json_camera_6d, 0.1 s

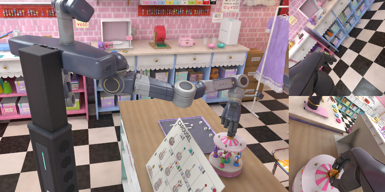R 402 167 1163, -3 89 45, -38 40 -83, 19, tips 16 29 124, 23 64 125, 6 62 125, -10 43 56, -22 42 51. L -452 -141 1700, -3 90 44, -16 43 -89, 96, tips 15 12 123, 21 -106 124, 4 -106 125, -13 -107 122, -28 -104 102. Base. Camera 858, 3 -90 -44
{"right": {"position": [0.402, 0.167, 1.163], "rotation": [0.924, 0.194, -0.329, -0.381, 0.402, -0.833], "gripper": 0.019, "thumb": [0.016, 0.029, 0.124], "index": [0.023, 0.064, 0.125], "middle": [0.006, 0.062, 0.125], "ring": [-0.010, 0.043, 0.056], "little": [-0.022, 0.042, 0.051]}, "left": {"position": [-0.452, -0.141, 1.700], "rotation": [0.987, 0.092, -0.128, -0.156, 0.429, -0.890], "gripper": 0.096, "thumb": [0.015, 0.012, 0.123], "index": [0.021, -0.106, 0.124], "middle": [0.004, -0.106, 0.125], "ring": [-0.013, -0.107, 0.122], "little": [-0.028, -0.104, 0.102]}, "base": [0.000, 0.000, 0.000]}

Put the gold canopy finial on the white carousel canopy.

{"right": {"position": [0.401, 0.168, 1.163], "rotation": [0.926, 0.194, -0.324, -0.376, 0.403, -0.834], "gripper": 0.016, "thumb": [0.016, 0.029, 0.123], "index": [0.023, 0.065, 0.125], "middle": [0.006, 0.063, 0.125], "ring": [-0.010, 0.043, 0.056], "little": [-0.022, 0.042, 0.051]}, "left": {"position": [-0.452, -0.141, 1.700], "rotation": [0.988, 0.091, -0.128, -0.155, 0.429, -0.890], "gripper": 0.096, "thumb": [0.015, 0.012, 0.123], "index": [0.021, -0.106, 0.124], "middle": [0.004, -0.106, 0.125], "ring": [-0.013, -0.107, 0.122], "little": [-0.028, -0.104, 0.102]}, "base": [0.000, 0.000, 0.000]}
